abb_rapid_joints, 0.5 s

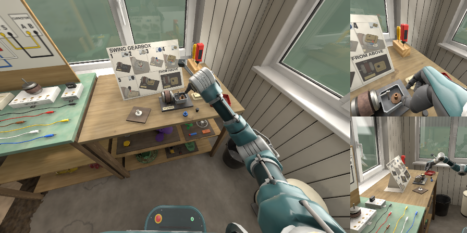R joints 50 23 -38 102 17 -91 85, 658 -65 872, 32 40 -86, 80 -60 2, 9, tips 15 30 124, 15 64 126, 6 43 74, -10 40 66, -21 39 60. Torso joints 555. Base. Camera 131 -1 1272, 65 1 -76, 1 -100 0
MoveAbsJ [49.8,22.7,-37.6,101.6,17.2,-90.6,84.6], vmax, fine, tool0;
g_MoveTo 8.6;
Set_thumb [15.3,29.9,124.3];
Set_index [15.3,64.1,125.6];
Set_middle [6.0,43.1,73.9];
Set_ring [-9.7,39.9,65.8];
Set_little [-21.2,39.0,59.7];
Set_torso [554.7];
Set_base [0.0,0.0,0.0];

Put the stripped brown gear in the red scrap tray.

MoveAbsJ [49.1,22.0,-38.2,100.0,15.9,-88.6,84.8], vmax, fine, tool0;
Set_thumb [14.5,30.3,124.3];
Set_index [14.9,63.6,125.5];
Set_middle [6.1,43.7,74.6];
Set_ring [-9.7,40.5,65.2];
Set_little [-20.9,38.9,59.7];
